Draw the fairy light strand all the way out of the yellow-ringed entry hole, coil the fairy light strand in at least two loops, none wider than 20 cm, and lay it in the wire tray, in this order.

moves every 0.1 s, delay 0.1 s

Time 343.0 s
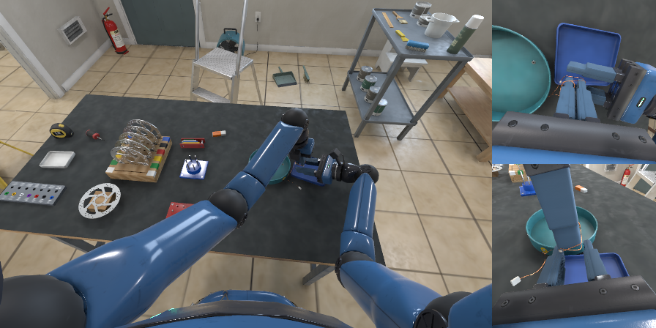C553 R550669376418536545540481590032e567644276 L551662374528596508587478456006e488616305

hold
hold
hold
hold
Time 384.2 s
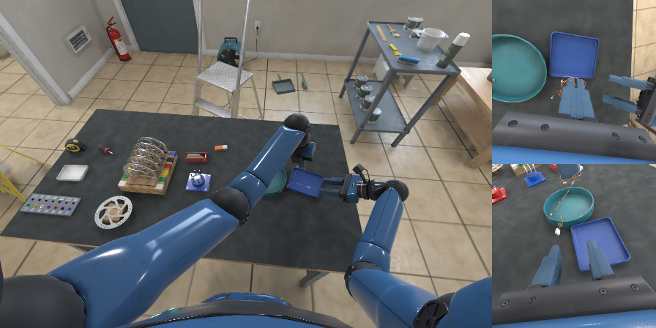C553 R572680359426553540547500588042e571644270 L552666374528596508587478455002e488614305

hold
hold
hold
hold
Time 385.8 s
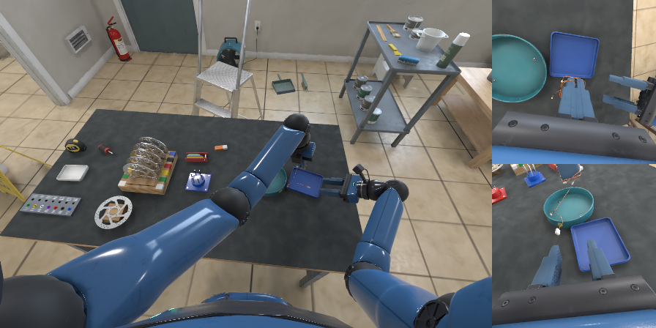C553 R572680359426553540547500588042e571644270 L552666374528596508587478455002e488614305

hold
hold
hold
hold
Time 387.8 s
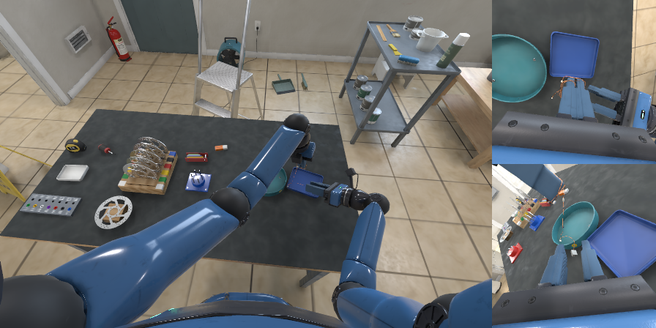C553 R559681360426541554568543560026e562649259 L552666374528596508587478455002e488614305

hold
hold
hold
hold
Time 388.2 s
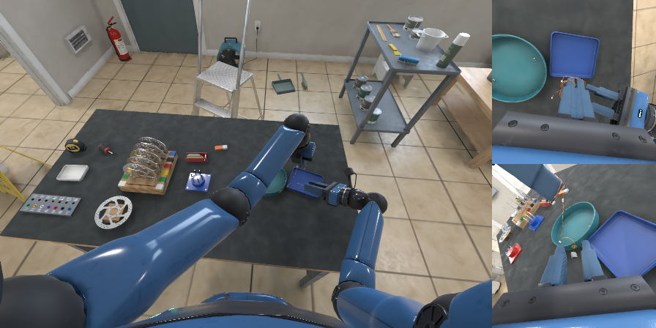C553 R558681360426541554568543560026e562648260 L552666374528596508587478455002e488614305

hold
hold
hold
hold
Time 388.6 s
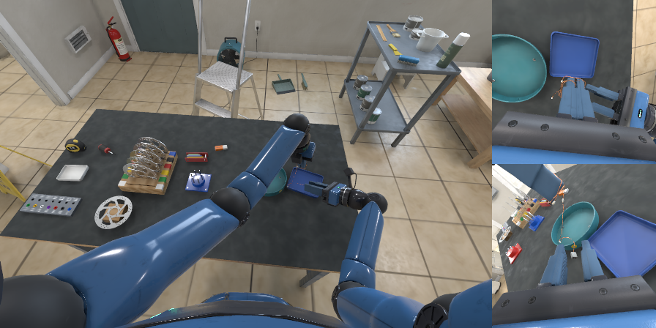C553 R558681360426541554568543560026e562648260 L552666374528596508587478455002e488614305

hold
hold
hold
hold
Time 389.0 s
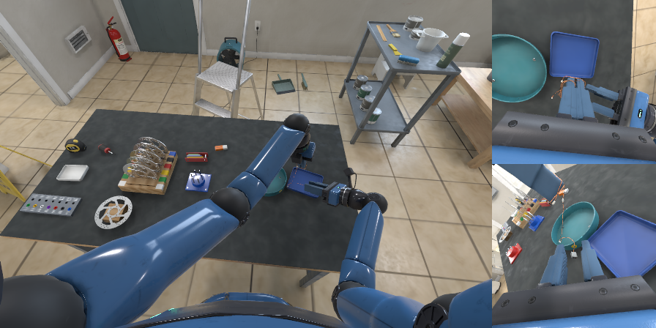C553 R558681360426541554568543560026e562648260 L552666374528596508587478455002e488614305

hold
hold
hold
hold
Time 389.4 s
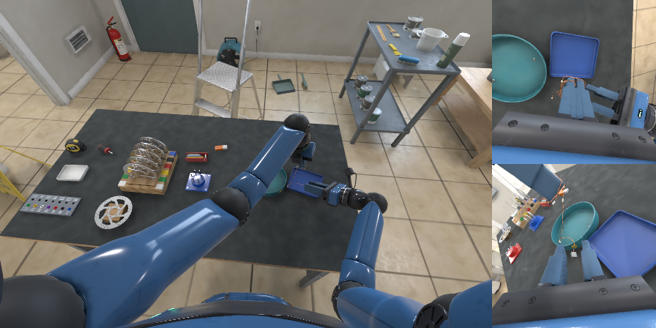C553 R558681360426541554568543560026e562648260 L552666374528596508587478455002e488614305

hold
hold
hold
hold
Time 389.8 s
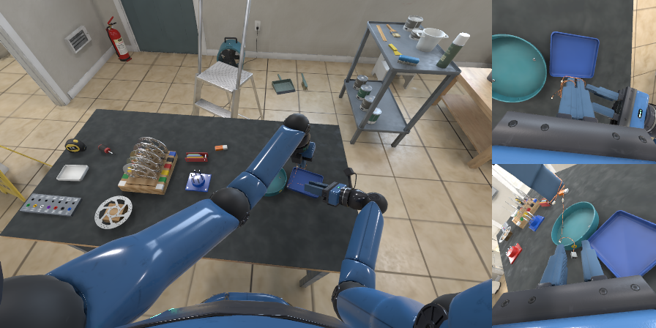C553 R558681360426541554568543560026e562648260 L552666374528596508587478455002e488614305

hold
hold
hold
hold
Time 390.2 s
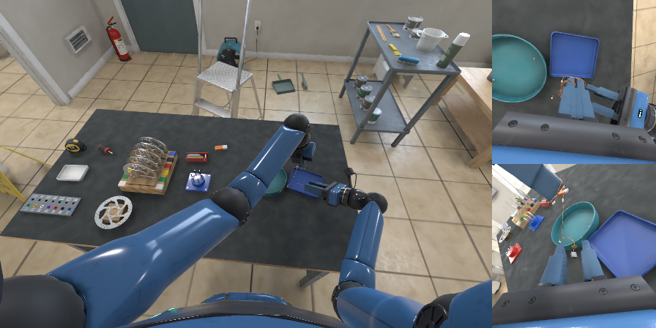C553 R558681360426541554568543560026e562648260 L552666374528596508587478455002e488614305

hold
hold
hold
hold
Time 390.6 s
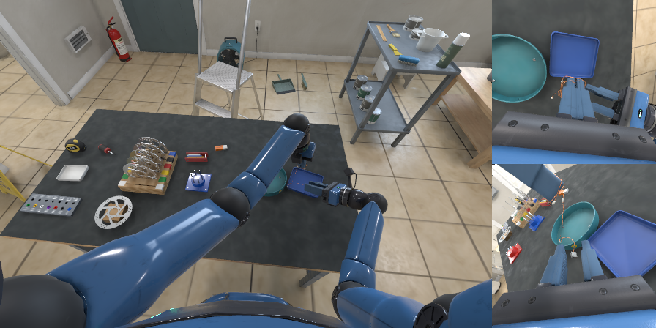C553 R558681360426541554568543560026e562648260 L552666374528596508587478455002e488614305

hold
hold
hold
hold
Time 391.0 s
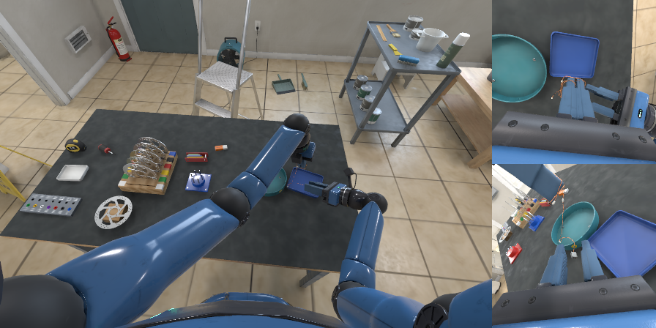C553 R558681360426541554568543560026e562648260 L552666374528596508587478455002e488614305

hold
hold
hold
hold
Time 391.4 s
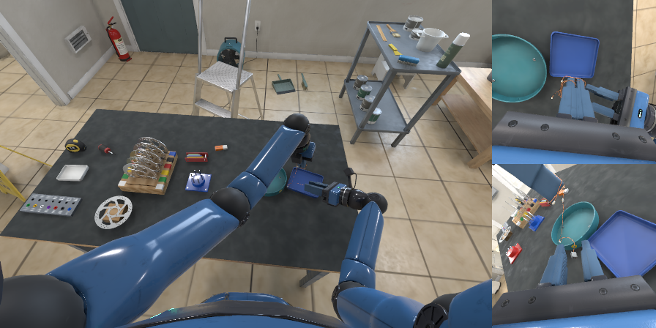C553 R558681360426541554568543560026e562648260 L552666374528596508587478455002e488614305

hold
hold
hold
hold
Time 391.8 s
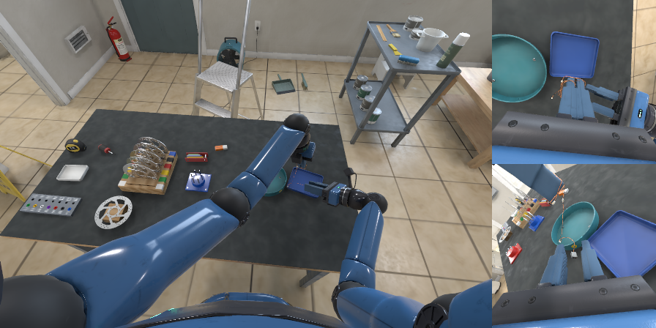C553 R558681360426541554568543560026e562648260 L552666374528596508587478455002e488614305

hold
hold
hold
hold
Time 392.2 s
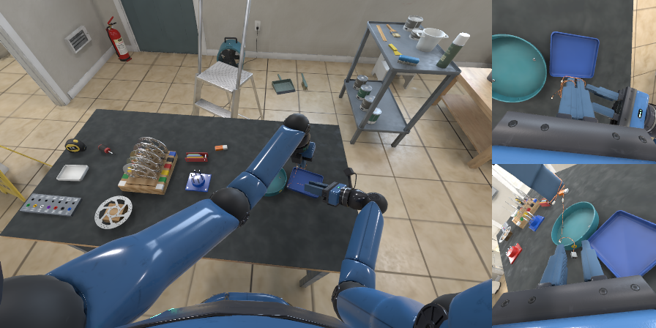C553 R558681360426541554568543560026e562648260 L552666374528596508587478455002e488614305

hold
hold
R500500500500500500474
hold
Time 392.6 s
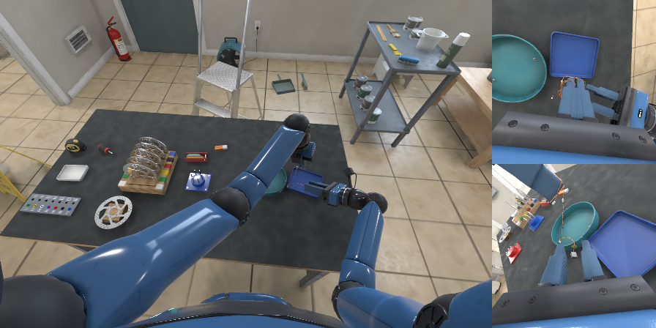C553 R558681360426541554568543560026e562648260 L552666374528596508587478455002e488614305

hold
hold
hold
hold
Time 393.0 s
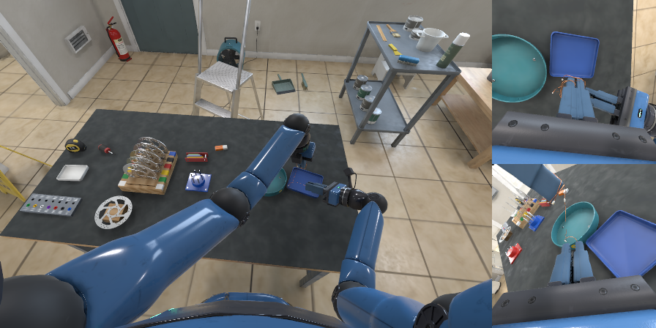C553 R558681360426541554568543560008e562648260 L552666374528596508587478455002e488614305

hold
hold
hold
hold
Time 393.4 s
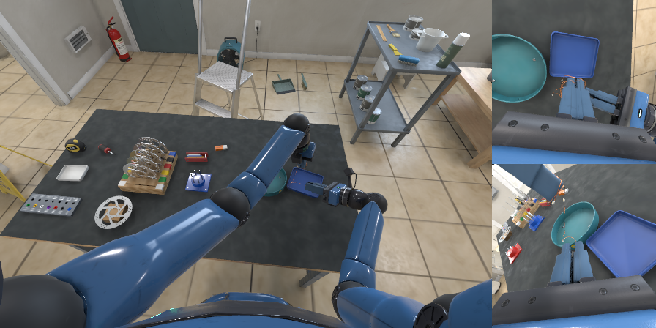C553 R558681360426541554568543560008e562648260 L552666374528596508587478455002e488614305

hold
hold
hold
hold
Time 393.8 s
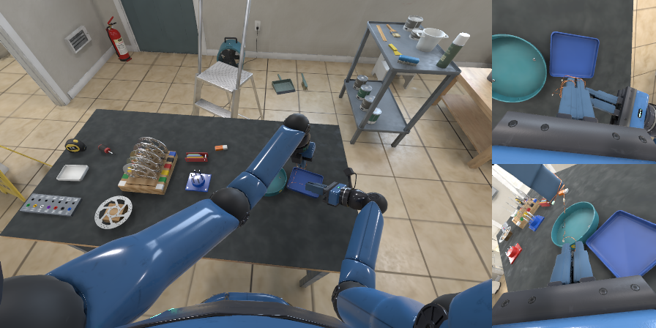C553 R558681360426541554568543560008e562648260 L552666374528596508587478455002e488614305

hold
hold
hold
hold
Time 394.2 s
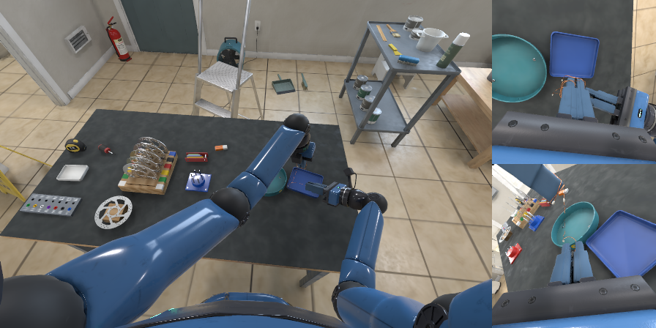C553 R558681360426541554568543560008e562648260 L552666374528596508587478455002e488614305

hold
hold
hold
hold
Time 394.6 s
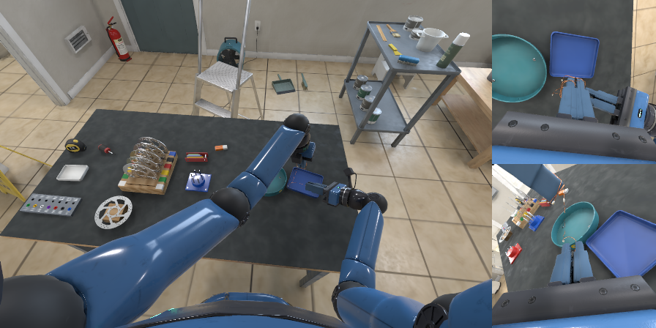C553 R558681360426541554568543560008e562648260 L552666374528596508587478455002e488614305

hold
hold
hold
hold
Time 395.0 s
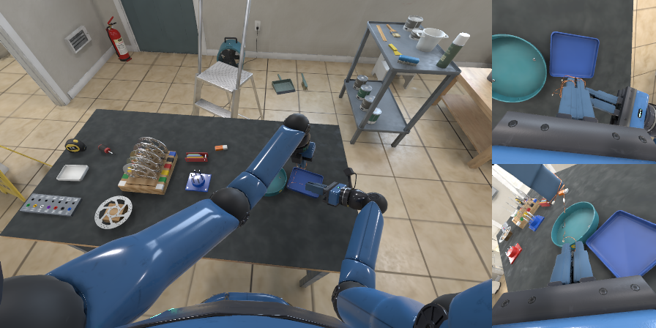C553 R558681360426541554568543560008e562648260 L552666374528596508587478455002e488614305

hold
hold
hold
hold
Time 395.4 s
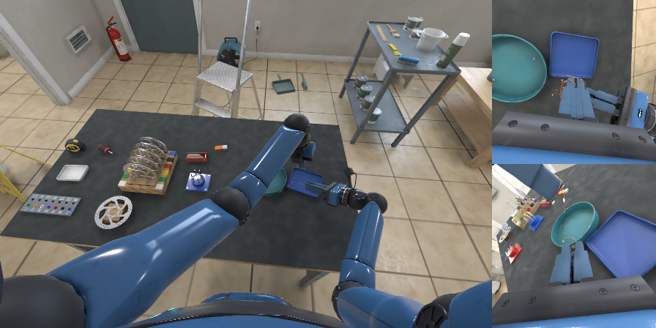C553 R558681360426541554568543560008e562648260 L552666374528596508587478455002e488614305

hold
hold
R492491491503496501500 L490489497496496495500
R484483482507493502500 L480478494492493490500
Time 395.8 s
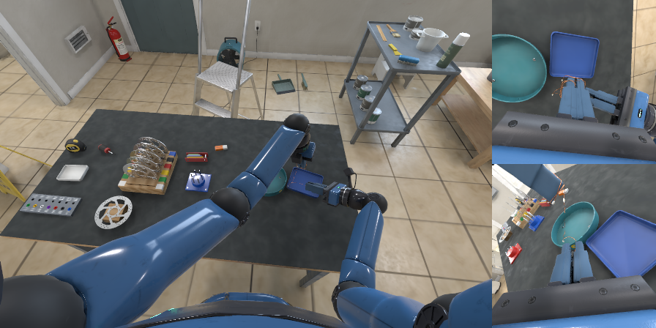C553 R558681360426540554567543561008e562648260 L552666374529595507587477456002e488614305

R481479479508492503500 L476474493490493488500
R481478478508491503500 L476474493490493488500
R483477479507491503500 L476474494490492488500
R485476480507491503500 L477474494490492488500
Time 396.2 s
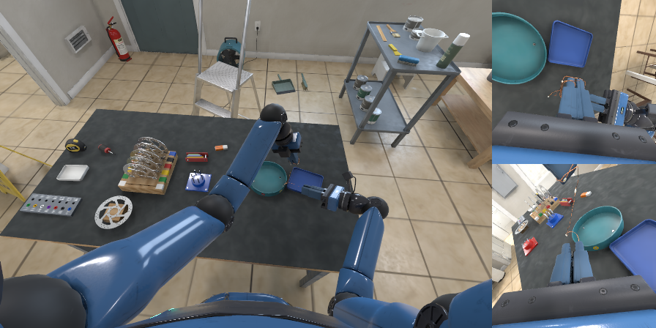C553 R550672351418532548557537573008e559650254 L542655371545589499585457471002e479621305

R486475480508491503500 L478474495490492489500
R486473481508491503500 L478474495490493489500
R486471481508491503500 L477473494491493488500
R486470482508491503500 L476473494491492488500
